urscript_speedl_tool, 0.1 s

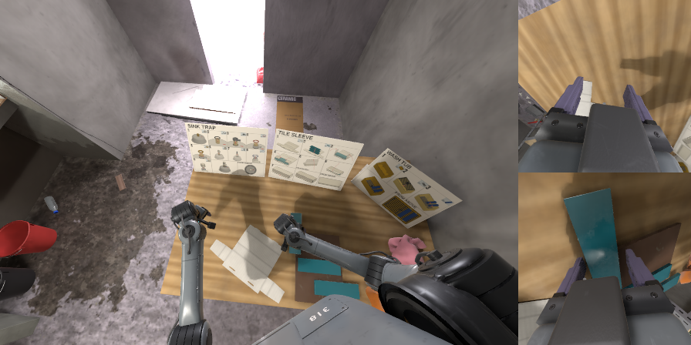R 186 959 97, 40 92 -6, 91 -40 -10, 75. L -260 844 130, 0 100 0, 55 0 84, 76. Base. Camera 989, 0 91 41, 100 0 0

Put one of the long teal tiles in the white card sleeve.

speedl(in_tool([0.000, 0.000, 0.000, 0.00, 0.03, -0.04]), a=5) # right
rq_move(158) # right
speedl(in_tool([0.000, 0.000, 0.000, 0.00, 0.00, 0.00]), a=5) # left
rq_move(49) # left
set_base([0.000, 0.000, 0.00])
